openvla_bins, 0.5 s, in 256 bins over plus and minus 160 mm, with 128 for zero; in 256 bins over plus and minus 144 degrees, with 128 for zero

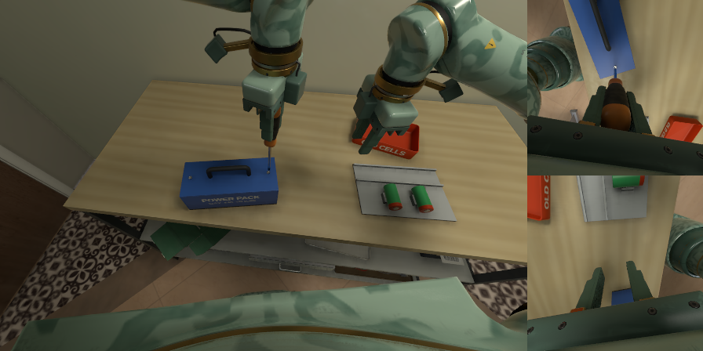R 212 -74 439, 0 54 84, 8 84 -54, 34. L 15 -91 387, 0 53 85, 45 -75 48, 28. Base. Camera 521, 0 -54 -84

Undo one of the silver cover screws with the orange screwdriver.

128 128 128 128 128 128 79 127 129 127 128 157 174 0 128 128 128
